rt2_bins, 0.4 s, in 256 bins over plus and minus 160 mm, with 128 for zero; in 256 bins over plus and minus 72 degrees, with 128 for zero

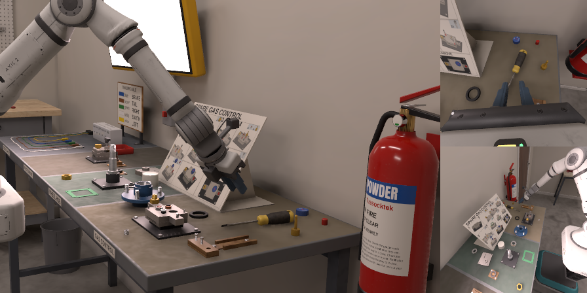R 637 -294 117, 65 16 -74, 23 -97 -1, 23. Camera -104 -1396 465, 52 83 -18, 85 -52 3

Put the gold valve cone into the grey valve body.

0 187 79 120 129 125 123 201
